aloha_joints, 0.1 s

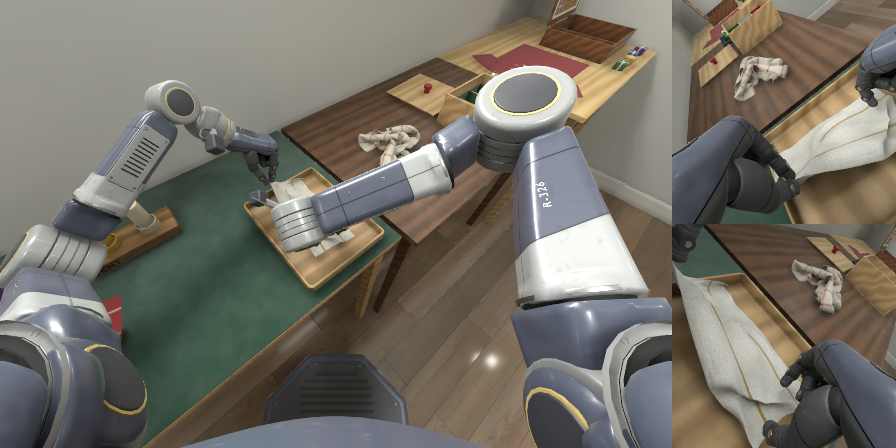R joints -2 99 -112 100 63 -88 137, 430 33 54, 5 9 -99, 89 -46 0, 26, tips 15 19 124, 15 75 125, 6 44 74, -10 40 66, -21 39 60. L joints 44 70 -65 79 87 -79 -27, 547 162 118, -9 -6 -99, -54 84 0, 0, tips 16 -37 125, 17 -50 125, 6 -45 63, -10 -43 56, -22 -42 51. Torso joints 465. Base. Head 0 55. Camera 106 1 555, 57 0 -82, 0 -100 0
[0.764, 1.230, -1.129, 1.377, 1.524, -1.383, -0.474, 0.00, 0.016, -0.037, 0.125, 0.017, -0.050, 0.125, 0.006, -0.045, 0.063, -0.010, -0.043, 0.056, -0.022, -0.042, 0.051, -0.043, 1.721, -1.952, 1.748, 1.096, -1.540, 2.385, 0.27, 0.015, 0.019, 0.124, 0.015, 0.075, 0.125, 0.006, 0.044, 0.074, -0.010, 0.040, 0.066, -0.021, 0.039, 0.060, 0.465, 0.000, 0.000, 0.000, 0.000, 0.959]

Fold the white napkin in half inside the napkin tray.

[0.764, 1.230, -1.129, 1.376, 1.524, -1.383, -0.474, 0.00, 0.017, -0.061, 0.116, 0.021, -0.029, 0.116, 0.006, -0.045, 0.063, -0.010, -0.044, 0.055, -0.022, -0.042, 0.051, -0.035, 1.703, -1.970, 1.749, 1.061, -1.507, 2.361, 0.27, 0.015, 0.018, 0.124, 0.015, 0.074, 0.125, 0.006, 0.044, 0.074, -0.010, 0.040, 0.066, -0.021, 0.039, 0.060, 0.464, 0.000, 0.000, 0.000, 0.000, 0.959]
